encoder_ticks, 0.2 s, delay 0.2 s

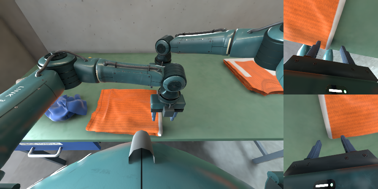R joints 100 19 -112 77 104 -73 -126, 530 -89 886, 0 1 -100, 0 100 1, 64. L joints 84 1 -92 98 84 -88 97, 342 -87 881, 0 0 -100, 1 -100 0, 64. Torso joints 356. Base. Head 0 48. Camera 108 0 1282, 67 0 -74, 0 -100 0
3182,2268,769,2929,3229,1215,616,64,3009,2058,996,3158,3008,1047,3156,64,356,0,0,2048,2047,2594

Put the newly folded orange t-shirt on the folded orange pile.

3173,2287,768,2955,3221,1236,630,64,3004,2048,985,3147,3003,1043,3151,64,356,0,0,2048,2047,2594
